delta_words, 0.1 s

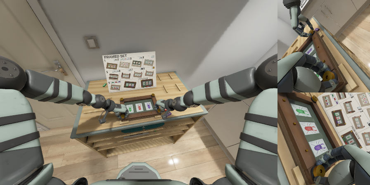R 136 536 332, 1 100 -1, -51 2 86, 15, tips 7 26 103, 21 52 105, 5 55 105, -8 34 49. L -103 539 292, 0 100 -1, -95 0 -30, 15, tips 19 -25 104, 20 -53 105, 4 -54 105, -8 -34 49. Base. Head 0 47. Camera 1450, 0 73 68, 100 0 0

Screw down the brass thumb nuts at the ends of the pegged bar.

R right 1 away 1 cw 15 close 15t512517494i498493498m500488495r500501498 L left 1 down 1 near 1 tipnear 1 cw 16 close 15t491484494i499509497m500509496r500500499
